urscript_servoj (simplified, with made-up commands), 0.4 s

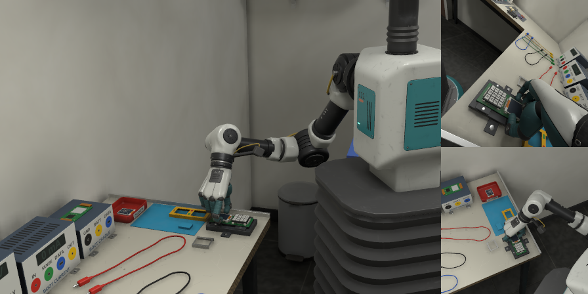R joints 5 36 105 -116 83 134, 380 -198 882, -4 0 -100, 53 85 -2, 17, tips 17 24 107, 17 68 108, 7 44 64, -10 41 58, -21 41 53. Torso joints 366. Base. Camera 588 1026 1545, -16 -93 -34, -98 19 -5
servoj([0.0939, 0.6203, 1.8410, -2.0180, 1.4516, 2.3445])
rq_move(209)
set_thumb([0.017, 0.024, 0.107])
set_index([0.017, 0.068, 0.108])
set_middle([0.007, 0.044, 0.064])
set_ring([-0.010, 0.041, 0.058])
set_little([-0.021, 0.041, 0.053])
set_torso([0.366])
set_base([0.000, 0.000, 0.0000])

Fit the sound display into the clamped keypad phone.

servoj([0.0924, 0.6185, 1.8384, -2.0202, 1.4493, 2.3412])
rq_move(205)
set_thumb([0.017, 0.022, 0.107])
set_index([0.017, 0.070, 0.108])
set_middle([0.007, 0.045, 0.064])
set_ring([-0.011, 0.042, 0.058])
set_little([-0.021, 0.040, 0.053])
